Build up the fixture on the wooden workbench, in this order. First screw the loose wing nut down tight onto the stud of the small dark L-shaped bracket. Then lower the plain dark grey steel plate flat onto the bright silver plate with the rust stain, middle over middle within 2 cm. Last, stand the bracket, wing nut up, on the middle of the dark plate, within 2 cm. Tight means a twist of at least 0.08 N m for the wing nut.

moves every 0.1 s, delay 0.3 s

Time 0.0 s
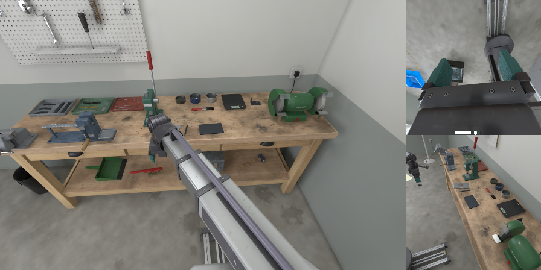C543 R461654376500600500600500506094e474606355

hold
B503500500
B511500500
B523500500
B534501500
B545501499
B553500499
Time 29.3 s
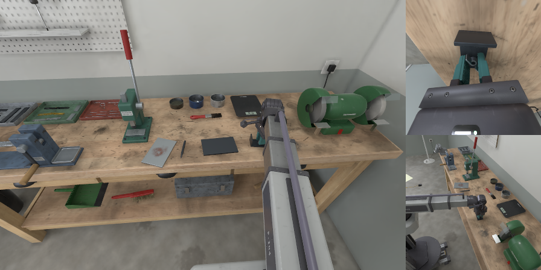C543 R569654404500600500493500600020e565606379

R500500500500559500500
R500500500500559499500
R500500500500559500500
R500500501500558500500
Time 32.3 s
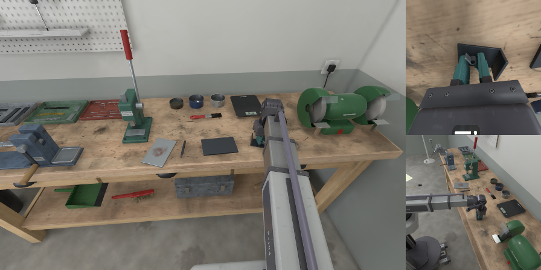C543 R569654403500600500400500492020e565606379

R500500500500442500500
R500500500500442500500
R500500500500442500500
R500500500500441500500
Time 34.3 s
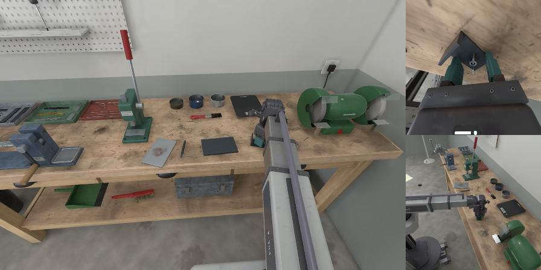C543 R570654403500600500567500574047e565606378

R500500500500442500500
R500500500500441500500
R500500500500442500500
R500500500500442500500
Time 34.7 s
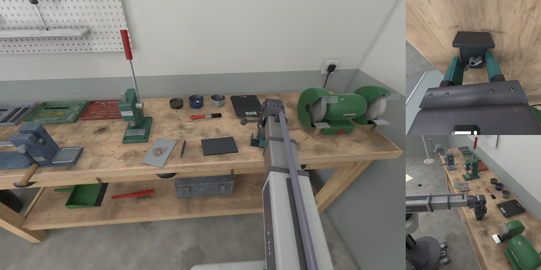C543 R570654403500600500492500600047e565606378

R500500500500445500500
R500500500500464500500
R500500500500486500500
hold
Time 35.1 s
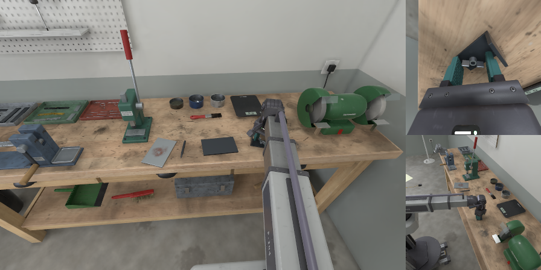C543 R570654403500600500421500562047e565606378

R500500500500500500473
hold
hold
hold
hold
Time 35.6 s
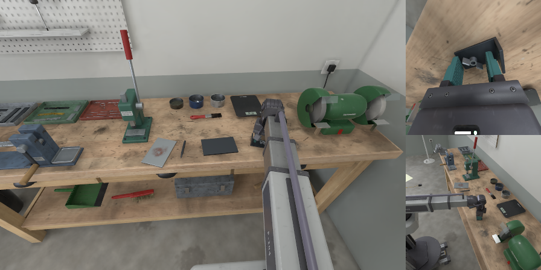C543 R570654403500600500410500543047e565606378

hold
R500500500500504500500
R500500500500523500500
R500500500500544500500
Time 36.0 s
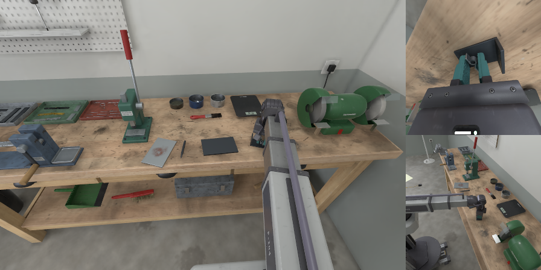C543 R570654403500600500410500543020e565606378

R500500500500555500500
R500500500500558500500
R500500500500559500500
R499500500500559500500
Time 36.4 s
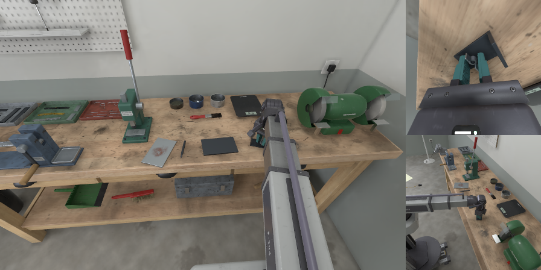C543 R570654403500600500434500575020e565606378

R499500500500558500500
R500500501500559500500
R500500501500559500500
R500500500500558500500
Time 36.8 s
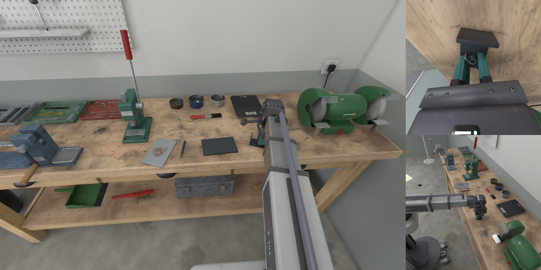C543 R569654403500600500520500598020e565606378

R500500500500558500500
R500500500499558500500
R500500500499559500500
R500500500500559500500
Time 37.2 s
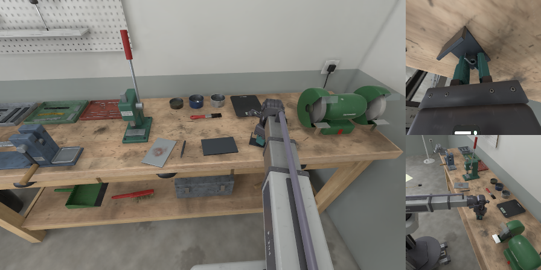C543 R569654403500600500580500560020e565606378

R500500500500558499500
R501500500500558500500
R500500500500559500500
R500500500500559500500
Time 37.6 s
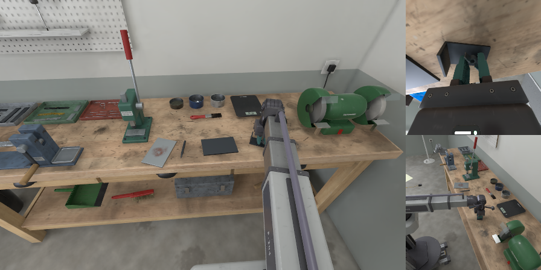C543 R569654403500600500598500483020e565606378

R500500500500559500500
R500500500500559500500
R501500500500558500500
R500500500500558500500
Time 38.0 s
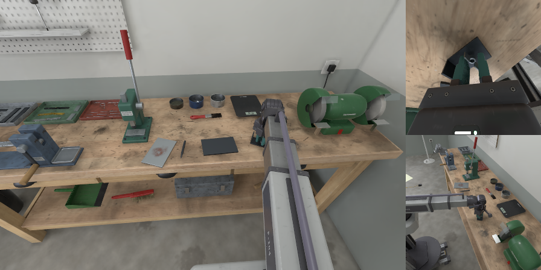C543 R569654403500600500545500411020e565606378

R500500500500558500500
R500500500500559500500
R500500500500559499500
R500500500500559499500
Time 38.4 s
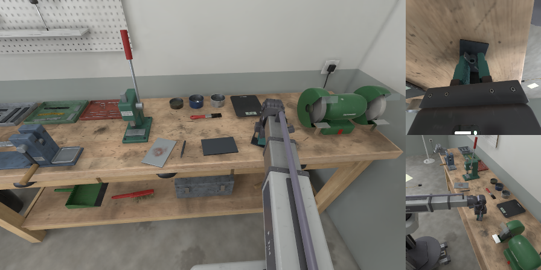C543 R570654403500600500475500403020e565606378

R500500500500558500500
R500500500500554500500
R500500500500536500500
hold
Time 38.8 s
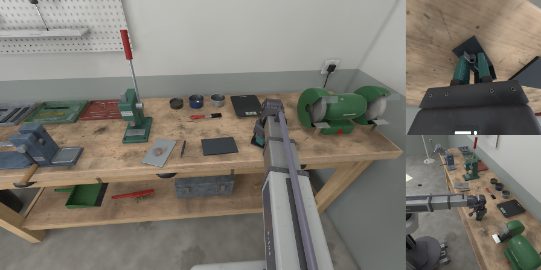C543 R570654403500600500412500452020e565606378

hold
R500500500500500500500
hold
hold
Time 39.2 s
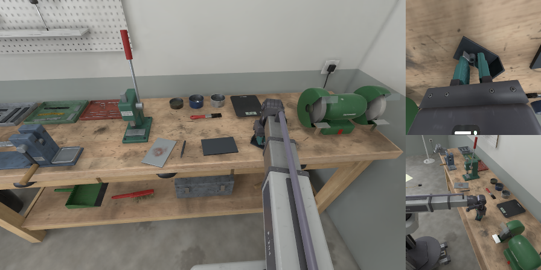C543 R570654403500600500400500493020e565606378

R501500496
R502500493500496500527
R502500494500477500500
R501500498500456500500
R500500500500445500500
R500500500500442500500
R500500500500441500500
